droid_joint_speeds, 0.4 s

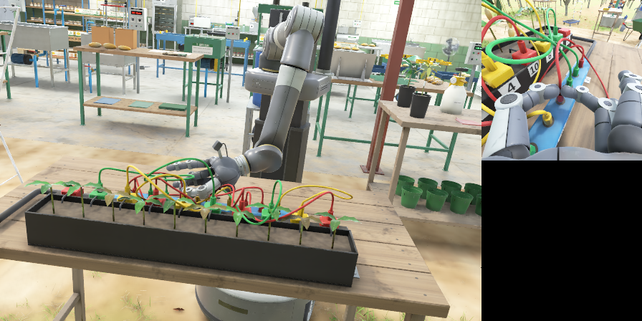R joints -30 72 -12 98 93 -66 102, 707 -27 77, 66 -67 -34, -71 -70 -2, 1, tips 0 -16 160, 30 108 170, 0 8 160, -30 107 169. Torso joints 875. Base. Camera 1640 534 572, -87 -36 -34, -41 91 9

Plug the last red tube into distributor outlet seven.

[-0.01, 0.12, 0.01, -0.09, 0.02, -0.01, 0.02, 1.00, 0.000, 0.002, -0.002, 0.000, -0.004, 0.003, 0.000, -0.005, -0.002, 0.000, 0.000, 0.003, -0.001, 0.000, 0.000, 0.000]
